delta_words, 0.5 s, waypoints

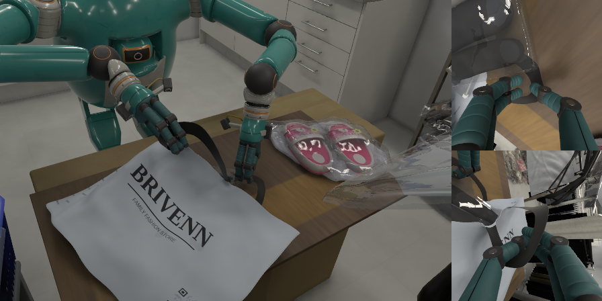R -70 434 583, 70 42 -58, 15 -88 -46, 0, tips 0 0 144, 12 0 145, -12 -1 146. L 87 598 693, -5 95 -31, 41 30 86, 11, tips 0 13 144, 12 -14 146, -12 -14 146. Camera 618, 3 60 80, 100 -6 0

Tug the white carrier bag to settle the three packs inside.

R right 0 ccw 1t500523484i500482489m500480488 L left 4 down 4 near 2 tipaway 4 cw 7 tipright 1 open 69t500546498i500467500m500468500
